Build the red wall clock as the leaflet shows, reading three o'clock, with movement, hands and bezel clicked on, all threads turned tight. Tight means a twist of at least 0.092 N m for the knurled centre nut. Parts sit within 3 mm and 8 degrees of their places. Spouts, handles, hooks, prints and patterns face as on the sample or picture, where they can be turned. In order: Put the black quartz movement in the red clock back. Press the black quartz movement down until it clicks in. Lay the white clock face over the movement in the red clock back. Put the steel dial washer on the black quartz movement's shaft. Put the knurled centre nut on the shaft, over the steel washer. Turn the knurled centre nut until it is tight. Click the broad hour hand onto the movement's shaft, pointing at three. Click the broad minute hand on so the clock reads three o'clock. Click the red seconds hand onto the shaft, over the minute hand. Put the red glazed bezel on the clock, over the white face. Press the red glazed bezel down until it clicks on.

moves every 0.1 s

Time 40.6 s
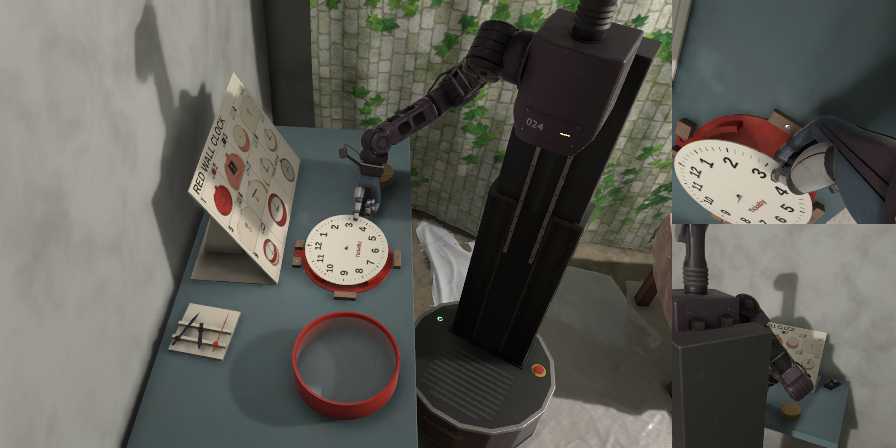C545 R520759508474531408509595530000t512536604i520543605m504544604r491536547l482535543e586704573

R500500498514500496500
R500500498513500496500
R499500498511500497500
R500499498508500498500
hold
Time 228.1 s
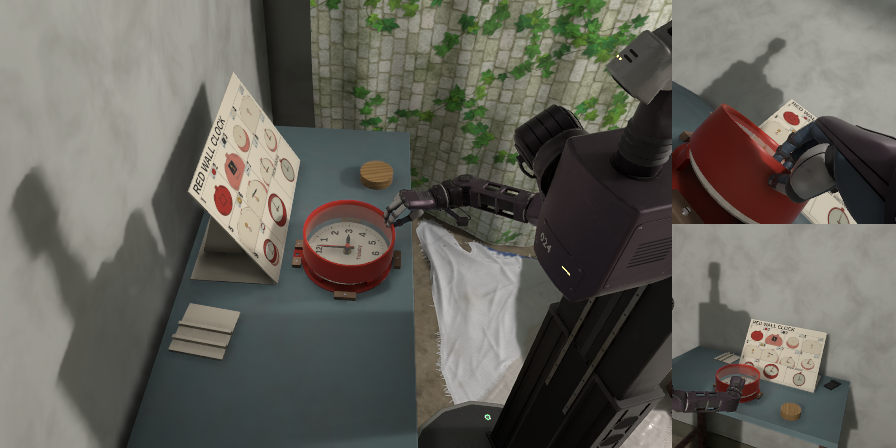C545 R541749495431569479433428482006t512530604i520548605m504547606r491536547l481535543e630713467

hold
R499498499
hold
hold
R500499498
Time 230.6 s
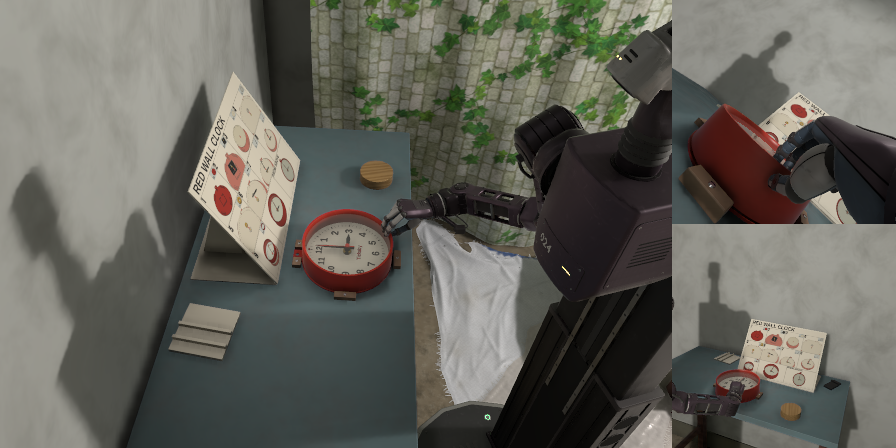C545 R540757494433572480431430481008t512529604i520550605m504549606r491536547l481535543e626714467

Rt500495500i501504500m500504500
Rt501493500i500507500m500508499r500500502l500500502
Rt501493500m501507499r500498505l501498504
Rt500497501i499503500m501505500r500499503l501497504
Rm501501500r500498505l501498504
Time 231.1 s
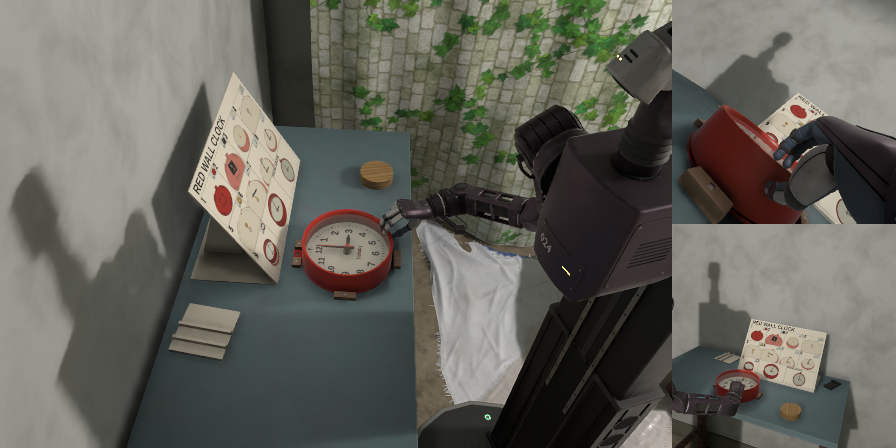C545 R540757494433571480431430481024t513521604i520557605m505557605r491535551l482533547e626715467

R500500499t500501500r500499504l500500502
Rt500501500l500500502
hold
Rr500500501
R501498499l501500501
R502495500
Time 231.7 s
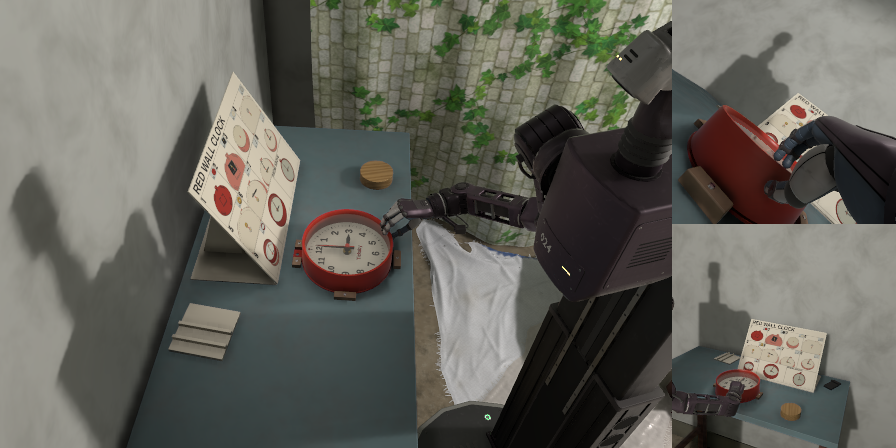C545 R541756494433571480431430481022t513522605i520557605m505557605r491534555l482533549e626714467

R503490500501500498500
R503486500501500496500e514490507
R497485498503500490500
R489486495504500484500
R480489493506500479500
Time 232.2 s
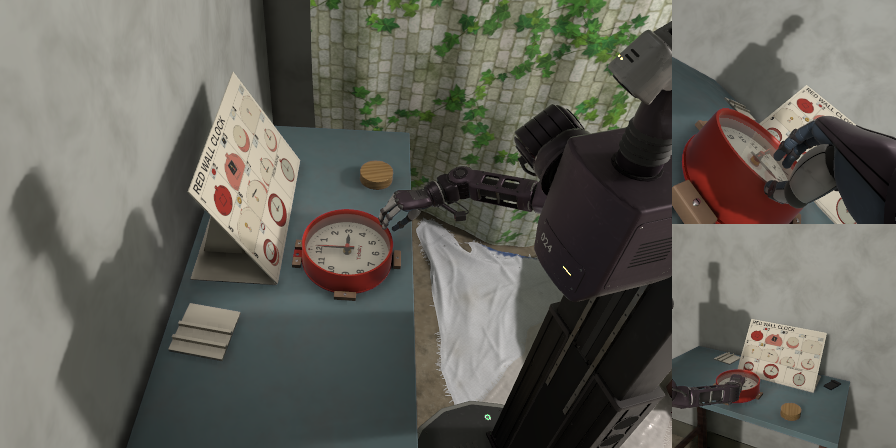C545 R539750494447583484419445478022t513522605i520557605m505557605r491534555l482533550e633708473

R475491491506499476500
R471492488506499476500e480474553
R468493486506499475500e464491537
R467496489506501478500e455500527
R467500491506502483500e454502519
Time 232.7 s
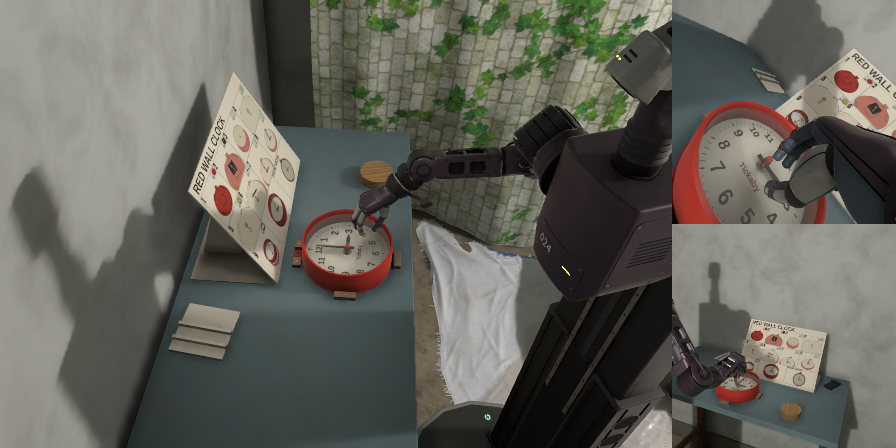C545 R526748489484598493406482472022t513522605i520557605m505557605r491534555l482533550e620699496

R470506492504501490500
R474511493502501495500
R481515494
R489516495
R495515497
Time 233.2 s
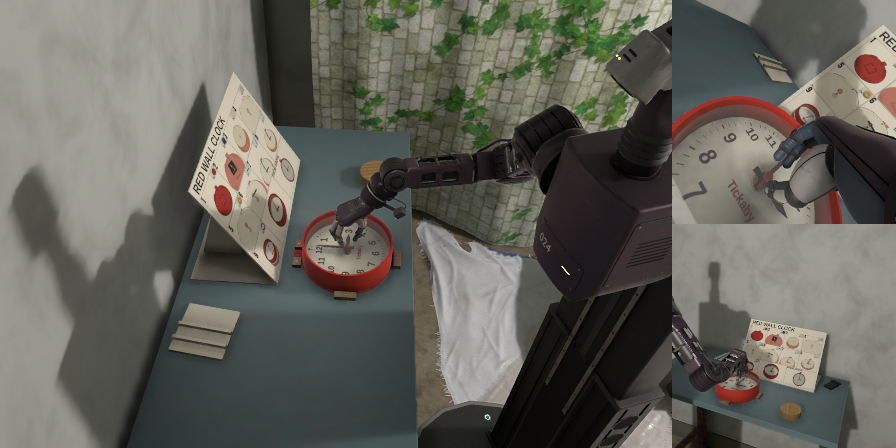C545 R514755485493600497404493473022t513522605i520557605m505557605r491534555l482533550e605703496

R499513498
R501512499
R500514499
hold
R499514499
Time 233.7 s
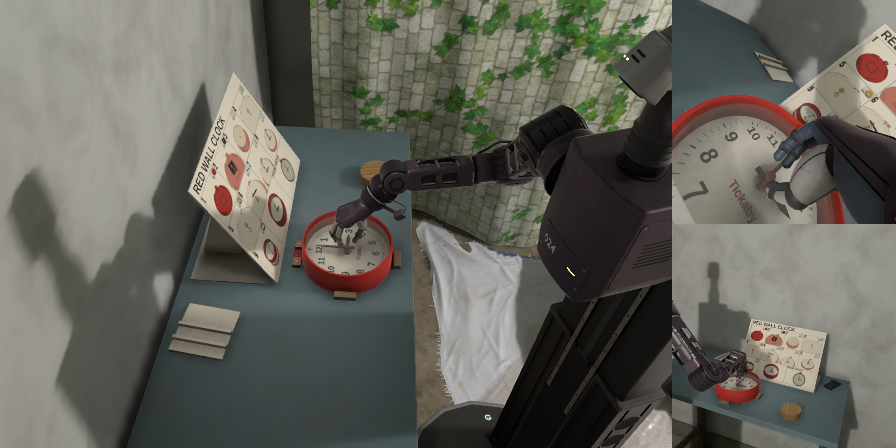C545 R514755485493600498404493473022t512522604i520557605m505557605r491534555l482533550e603703496

Rt501500501
Rt501500501
hold
R500512499t501495501i500504500m500504500
R500509499
R500502499t501484501i500513500m500513500
R501492499t502469499i500522500m500522500
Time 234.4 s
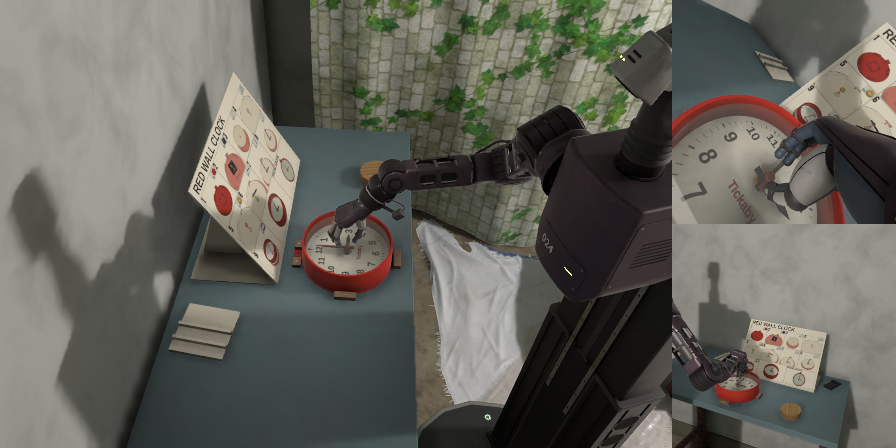C545 R514755485494600498404494473029t513520604i520562605m505562605r491534555l482533550e603703496

R502480499t502458494i500527499m500528500
R504469498t501472495
R507468498t499492498
R511471498t498504502i500503499
R514473498
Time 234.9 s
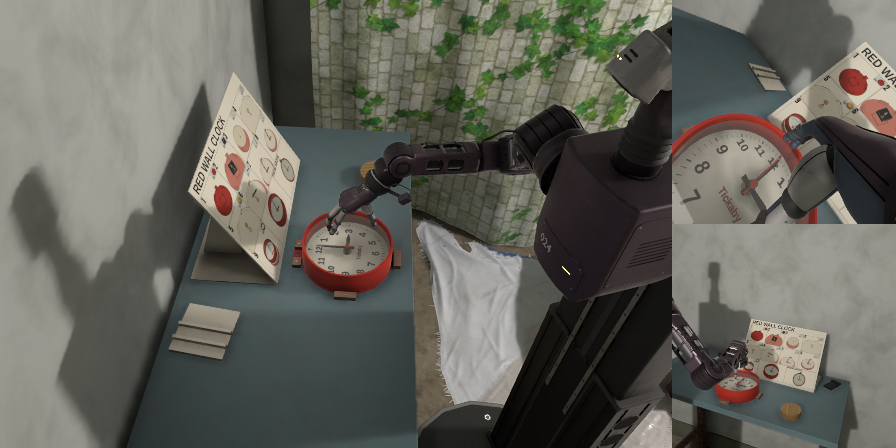C545 R517741485493600497404493473081t513486602i520589604m505589605r491534555l482533550e608699500

R516475498t500504502
R516477498t500502501
R516479497
R513483497
R509488498
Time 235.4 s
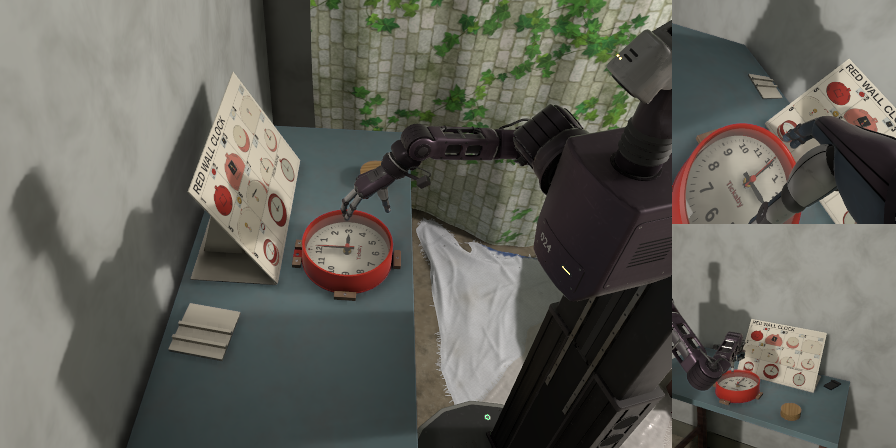C545 R525729485493600497404492473081t513489603i520589604m505590605r491534555l482533550e616694502

R505493499
R502497499
hold
hold
hold
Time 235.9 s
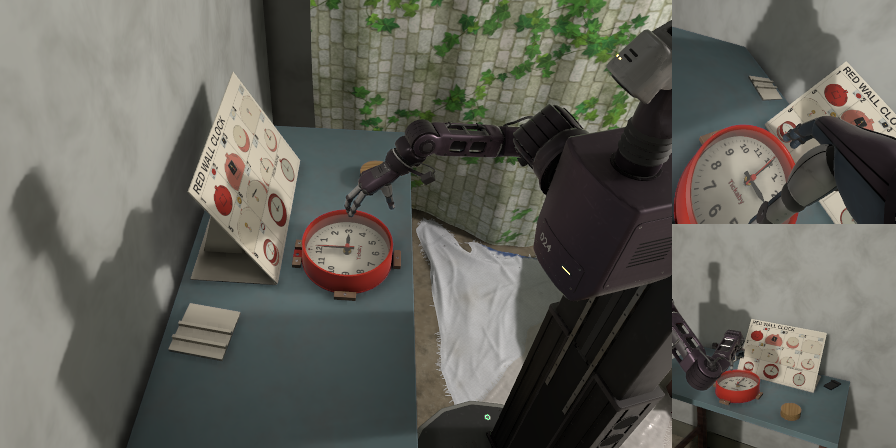C545 R527728485493600497404493473081t513489603i520589604m505590605r491534555l482533550e617693502

hold
hold
hold
hold
hold
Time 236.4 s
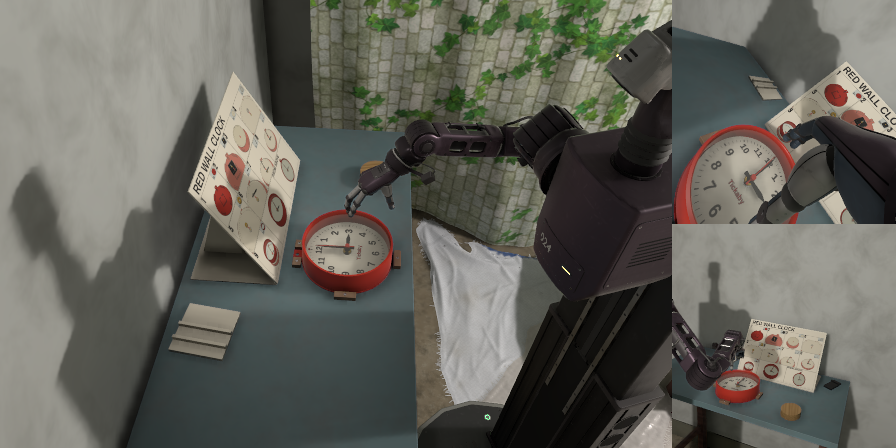C545 R527728485493600497404493473081t513489603i520589604m505590605r491534555l482533550e617693502

done
